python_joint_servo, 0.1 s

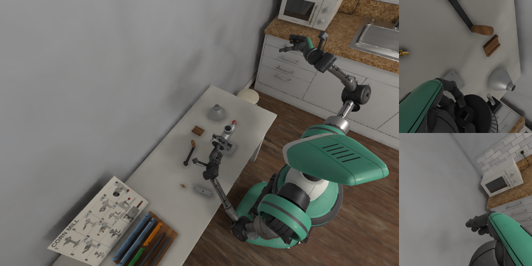R joints 39 99 20 121 60 -90 131, 405 -442 625, 96 6 -27, 6 -100 -2, 96, tips 15 -12 123, 21 106 124, 4 106 125, -13 107 122, -28 104 102. L joints 17 17 -11 117 60 -78 122, 479 21 198, 20 -98 6, -33 -1 94, 15, tips 20 -25 107, 20 -67 108, 6 -45 63, -10 -43 56, -22 -42 51. Torso joints 300. Base. Camera 157 447 1257, 38 -35 -86, -78 -62 -9
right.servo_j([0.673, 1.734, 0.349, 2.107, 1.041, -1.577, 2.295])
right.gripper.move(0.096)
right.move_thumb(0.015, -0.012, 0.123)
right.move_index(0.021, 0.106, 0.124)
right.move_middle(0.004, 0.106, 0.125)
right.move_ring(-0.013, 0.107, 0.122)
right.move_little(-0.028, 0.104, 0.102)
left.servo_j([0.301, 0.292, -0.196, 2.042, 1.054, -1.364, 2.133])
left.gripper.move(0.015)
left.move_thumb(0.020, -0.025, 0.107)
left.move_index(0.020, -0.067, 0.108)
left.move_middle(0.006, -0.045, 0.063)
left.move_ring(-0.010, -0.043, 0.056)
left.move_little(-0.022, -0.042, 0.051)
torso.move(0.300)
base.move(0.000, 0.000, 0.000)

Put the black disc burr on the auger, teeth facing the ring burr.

right.servo_j([0.674, 1.734, 0.349, 2.108, 1.042, -1.578, 2.295])
left.servo_j([0.316, 0.298, -0.209, 2.040, 1.048, -1.372, 2.120])
left.gripper.move(0.000)
left.move_thumb(0.022, -0.044, 0.098)
left.move_index(0.021, -0.048, 0.098)
